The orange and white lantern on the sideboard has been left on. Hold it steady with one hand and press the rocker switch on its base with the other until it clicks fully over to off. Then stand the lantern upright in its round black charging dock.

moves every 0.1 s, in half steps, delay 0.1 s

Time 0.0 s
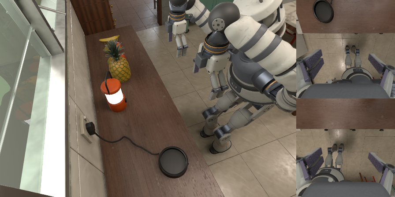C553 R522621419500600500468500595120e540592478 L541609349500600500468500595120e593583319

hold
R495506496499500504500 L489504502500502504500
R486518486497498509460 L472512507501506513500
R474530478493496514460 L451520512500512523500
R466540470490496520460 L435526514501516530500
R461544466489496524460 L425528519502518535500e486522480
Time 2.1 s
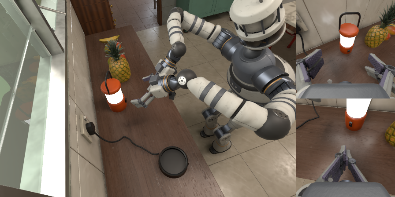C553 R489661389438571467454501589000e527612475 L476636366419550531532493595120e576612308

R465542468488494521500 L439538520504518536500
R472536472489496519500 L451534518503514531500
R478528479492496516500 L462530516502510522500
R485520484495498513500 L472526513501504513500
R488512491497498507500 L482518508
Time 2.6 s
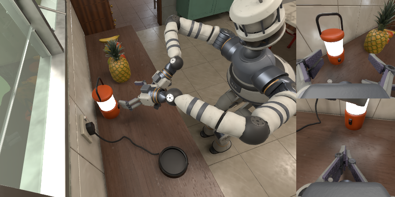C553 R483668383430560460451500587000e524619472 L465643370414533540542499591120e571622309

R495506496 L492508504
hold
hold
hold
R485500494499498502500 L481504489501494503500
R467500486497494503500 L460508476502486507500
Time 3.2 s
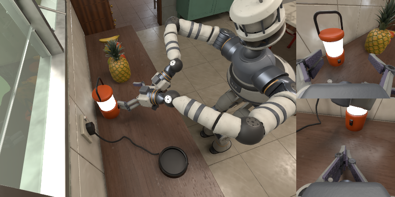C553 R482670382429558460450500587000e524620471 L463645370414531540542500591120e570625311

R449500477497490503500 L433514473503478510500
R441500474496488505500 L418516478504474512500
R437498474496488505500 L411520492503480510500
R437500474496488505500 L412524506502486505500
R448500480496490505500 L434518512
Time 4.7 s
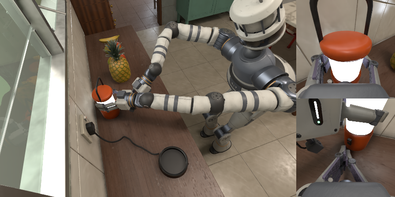C553 R458670374433552447438500578000e522624465 L434651369406523524525500597080e555638348

L500500500500500500460
L501500498500500500490
L501500498500500500490
L501500498500500500490
hold
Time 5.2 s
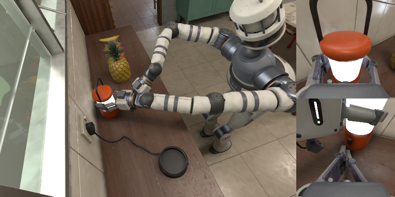C553 R458670374433552447438500578000e522624465 L434651369406523525525500597078e556637347

hold
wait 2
R488500498
R477502498
R475502499
R480500501
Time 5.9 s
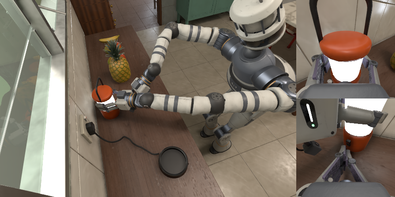C553 R456670373433552447438500578000e521624464 L434651369406523525525500597078e556637347

R485500501
R490500498
L499500502
hold
R504502501
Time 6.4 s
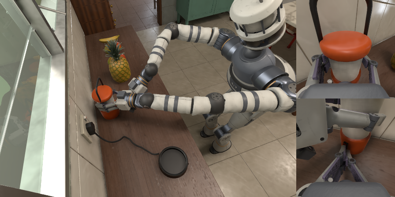C553 R453670373433551446437500578000e521624462 L434651368406523524525501597078e556638347

R516502502
R532500501
R538500501
R527500502
hold
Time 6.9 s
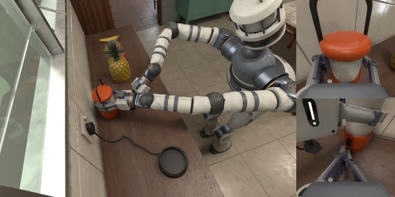C553 R458670373433551447438500578000e522624465 L434651369406523525525500597078e556638348

hold
hold
R503486510503502493500 L506470500
R506470519508506484500 L516444497499500502500
R510454525512508479500 L532428482e520404424
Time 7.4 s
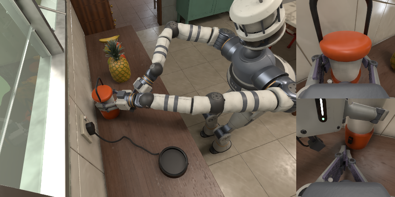C553 R459668375434554448439501579000e523620466 L434649369406523524525500597078e556632343

R514452526513508477500e510460495 L547436473501500498500e530408419
R512450530514508475500e513458499 L556442459
R515446535517510472500e514460492 L570456445500500496500
R516434538518510468540 L583466431500502496500
R518434537519510466540 L590482425498502493500
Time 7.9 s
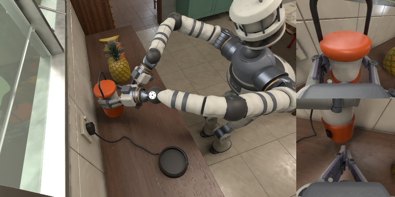C553 R462657381442570458445503583000e525611466 L445636361406524523524500597078e563618326

R516436536518510468540 L589492422498502493500
R515448529514508473540 L587498421498502493500
R510466519511506481540 L586498419498502493500
R505484508505504491540 L585498421498502493500
R501494503503502497540 L585496421498500495500
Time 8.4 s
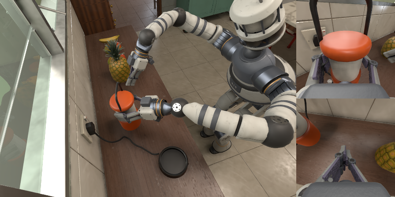C553 R466644389458586472451505587000e528604460 L467634342408530524525500597078e582612302

R501498503500500500540 L585496421498500495500
R500500500500500500540 L585496421498500493500e593498451
R500500500500500500540 L585496421498500493500e592524449
R500500500500500500540 L584498423498502493500e588540452
R502500501500500500540 L585498421498502495500e590542459
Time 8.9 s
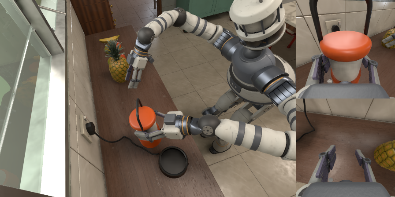C553 R466643389459587473452505588066e528604459 L488635322409535523524500597078e604610288

R502500501500500500531 L580500428498502495500e582544469
L569504434
L553512449
L533516468
L516518485
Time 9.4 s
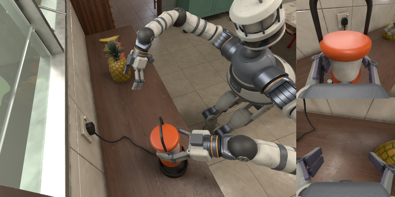C553 R466643389459587473452505587120e528604460 L506636305411539523525500597078e623621281

L505510493
hold
hold
hold
hold
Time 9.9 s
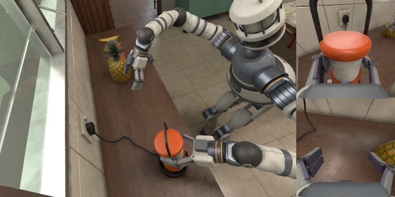C553 R466643389459587473452505587120e528604459 L508639303411539523525500597078e626623280

L502508501
L501518503499500497500
L499524502
L497518501
L495510502
L493502502
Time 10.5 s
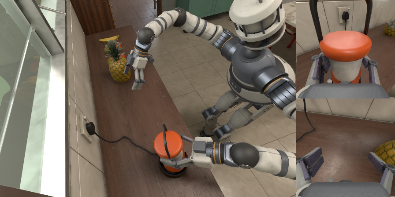C553 R466643389459587473452505587120e528604459 L507643303411540523525500597078e625624280

L490500503
L490500503
L500504500502500507500
L510510497503500514500
L519518494504500518500
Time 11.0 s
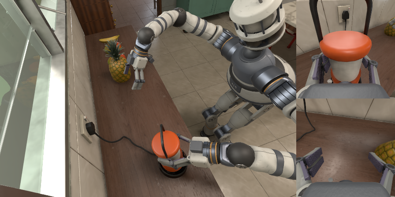C553 R466643389459587473452505587120e528604459 L506644304411539523525500597078e624623280

L521518495506500519500
L520516497504500517500
L516514497504500512500
L509506499502500507500
hold
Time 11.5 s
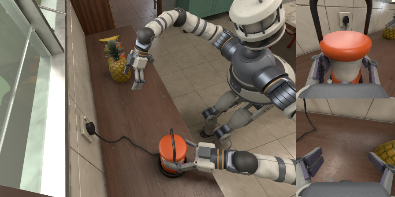C553 R466643389459587473452505587120e528604460 L510648302406524524525500597078e631630279

L499502502
hold
hold
hold
L500502500500502500540
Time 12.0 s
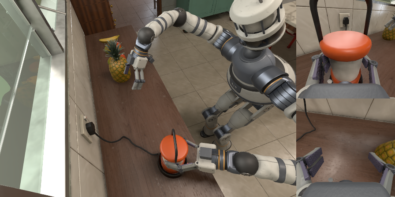C553 R466643389459587473452505587120e528604459 L510648302406523524525500597078e631630279

L500500500500502500540
L500500500500500500540
L502500501500500500540
L502498501500500500531
L503500499
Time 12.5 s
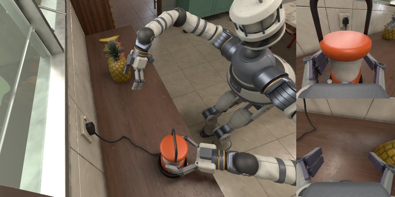C553 R466643389459587473452505587120e528604459 L510648302406523525525500597111e631631279

L507498498
L518494496
L545482489
L571470482
L591460479
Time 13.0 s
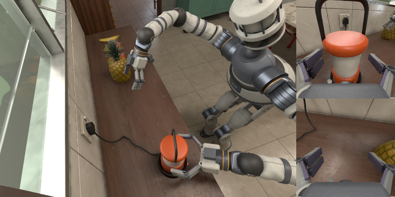C553 R466643389459587472452505587120e528604459 L515647301406523525525500597120e636633279

L598458477
L584464480
L563474485
L533486493e526510510
L513494499
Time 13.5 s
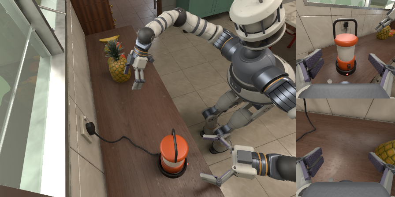C553 R466643389459587472452505587120e528604460 L536638295406523524525500597120e656644284

hold
hold
hold
hold
hold
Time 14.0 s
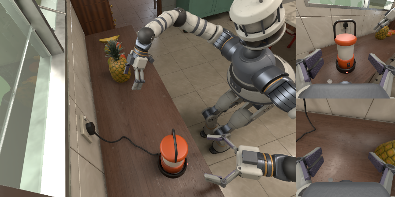C553 R466643389459587473452505587120e528604459 L537638295406523525525500597120e656643284

hold
hold
hold
hold
hold
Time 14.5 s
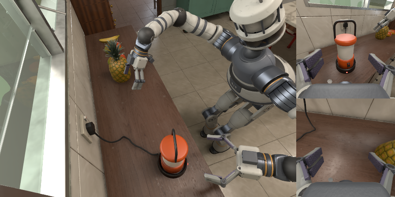C553 R466643389459587473452505587120e528604459 L537638295406523525525500597120e656643284

hold
hold
hold
hold
hold
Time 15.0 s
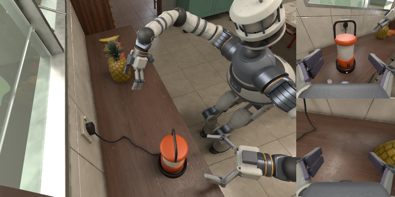C553 R466643389459587473452505587120e528604459 L537638295406523525525500597120e656643284

done
